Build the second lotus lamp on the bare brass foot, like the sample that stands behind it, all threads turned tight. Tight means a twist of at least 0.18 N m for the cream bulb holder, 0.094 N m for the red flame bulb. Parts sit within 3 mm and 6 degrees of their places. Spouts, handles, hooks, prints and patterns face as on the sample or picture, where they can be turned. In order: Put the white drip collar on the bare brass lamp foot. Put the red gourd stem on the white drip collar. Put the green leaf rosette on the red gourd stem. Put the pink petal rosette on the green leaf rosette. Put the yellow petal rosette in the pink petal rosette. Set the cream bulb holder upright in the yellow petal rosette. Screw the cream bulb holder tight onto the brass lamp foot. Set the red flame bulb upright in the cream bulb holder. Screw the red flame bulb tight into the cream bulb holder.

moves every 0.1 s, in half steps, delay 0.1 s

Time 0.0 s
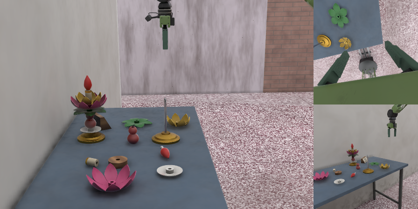C516 R512570730500600500502500600104e614459706

hold
R502502496500498500500
R505506488500496500500
R512514472500490500500
R520524454500484500500
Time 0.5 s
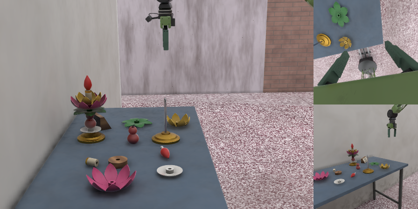C516 R512571728500600500499500600104e615459706

R529532437500482500500
R535540424500480500500
R536544419500480500500
R536544415500480500500
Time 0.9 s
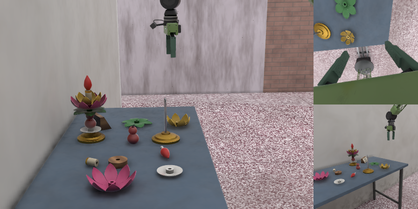C516 R519579714500600500485500599104e616456699

R539544415500478500500
R539544415500478500500
R539544415499480498500
R537544416499480498500
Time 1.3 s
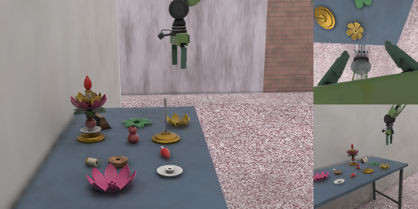C516 R527588695500600501469499595104e617453689

R537546416500480500500
R539546415500480500500
R539544415499480498500
R537544416499478498500
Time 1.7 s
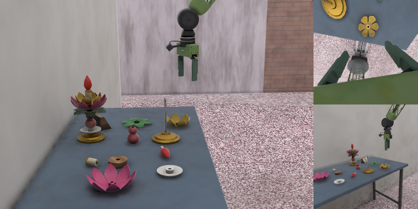C516 R535598677500600501455499589104e617453678

R536544415500478500500
R538544414498480501500
R539544415498480501500
R538544418500480500500
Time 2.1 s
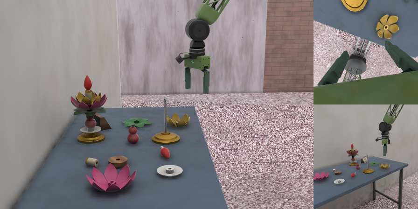C516 R543608658500600500441500581104e616455667

R536544415500480500500
R539546415499480498500
R538544418499480498500
R536542422500480500500
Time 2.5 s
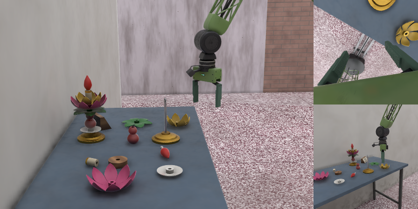C516 R551618640500600500430500571104e614458654

R531536429500482500500
R526530441500486500500
R516522460498492501500
R510512478
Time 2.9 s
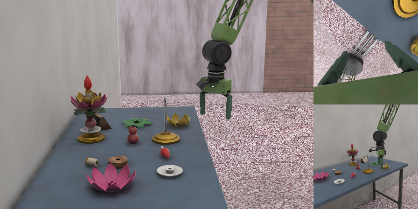C516 R557626625500600501422499562104e614462642

R506506490499498498500
hold
R499500498500500500500
hold
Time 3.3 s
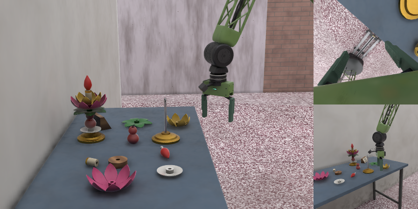C516 R558627623500600500421500561104e613463640

hold
B503500502
B512500507
B524500514
B536500521
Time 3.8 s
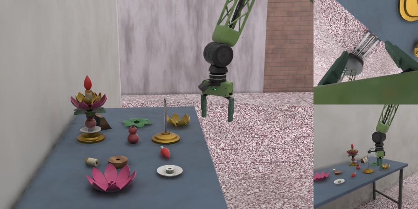C516 R557626621500600500420500561104e612463639

B545499527
B553498532
B558497535
B560495536
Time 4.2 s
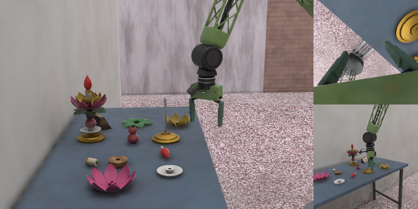C516 R543627607500600500416500554104e597463628

B560493536
B557492535
R500500500 B552492532
B544492527
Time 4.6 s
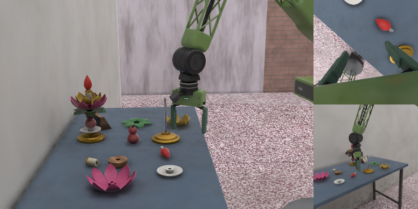C516 R526627587500600500411500545104e576463614

B535492521
B524494515
B513497508
hold
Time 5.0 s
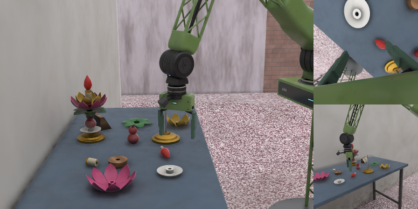C516 R516627575500600500408500539104e565463606

hold
hold
hold
hold
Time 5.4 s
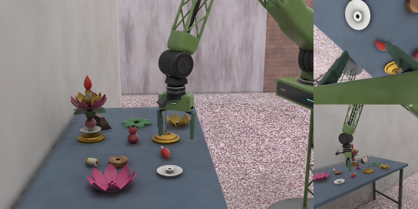C516 R516627574500600500408500538104e564463605

R499502498496496500460
R497502495493494500460
R496504493487488501460
R496508489482484501460
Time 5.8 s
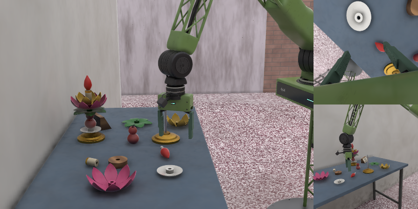C516 R515627574500600496406502535088e564463606

R494508490480484502460
R493510488480484502469
R495510487480482502500
R494510485482482501500
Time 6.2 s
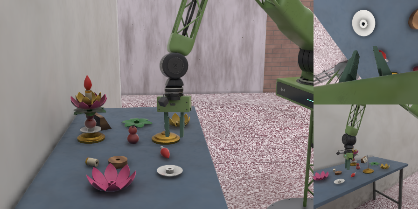C516 R514629571500598482403504522036e561464609

R492510486482482501500
R491512484480482502500
R490516483478482501500
R490516478476480502500
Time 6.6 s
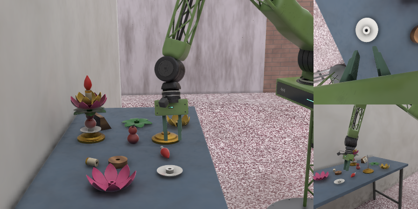C516 R512632568502595469400505509036e557467611

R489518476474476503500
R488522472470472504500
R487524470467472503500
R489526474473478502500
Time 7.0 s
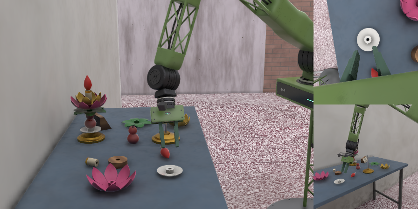C516 R510636562508587451401503489036e549474614

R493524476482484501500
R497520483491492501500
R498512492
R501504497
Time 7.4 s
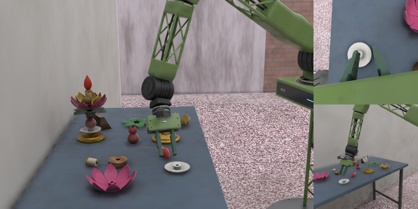C516 R508641558512581442402500480036e542483614

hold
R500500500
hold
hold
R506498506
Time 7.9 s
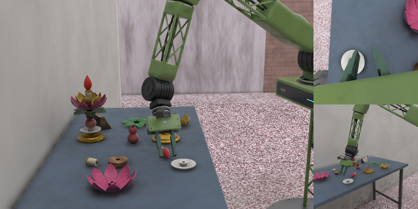C516 R508641558512581442402500480036e542484614

R513496515
R526494533
R537496548500498500500
R542498549
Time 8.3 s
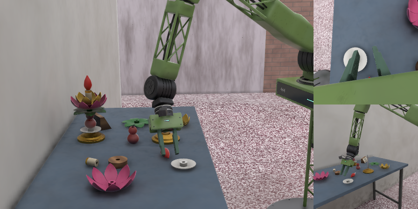C516 R511640561512581442402500480036e543482615

R540502542
R529504527
R518506515
hold
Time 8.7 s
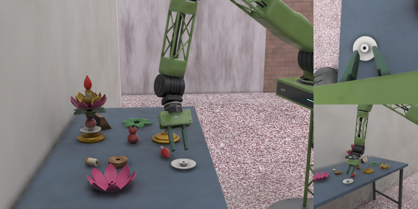C516 R519640570512581442402500479036e543479620

hold
R500500500
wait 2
R501506497
R501514490
